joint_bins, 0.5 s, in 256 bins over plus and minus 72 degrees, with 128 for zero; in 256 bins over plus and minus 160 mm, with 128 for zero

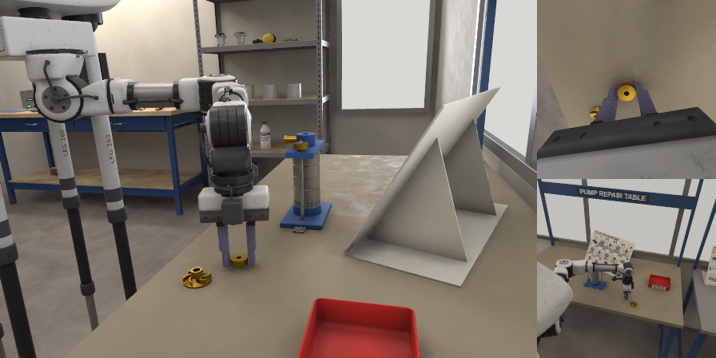R joints -46 89 95 95 -89 -85 5, 777 -18 16, 0 0 -100, 81 58 0, 32. Torso joints 650. Base. Camera 1200 -474 322, -59 76 -26, 80 60 -5

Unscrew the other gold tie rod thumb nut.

127 131 124 129 125 124 136 102 128 128 128 128
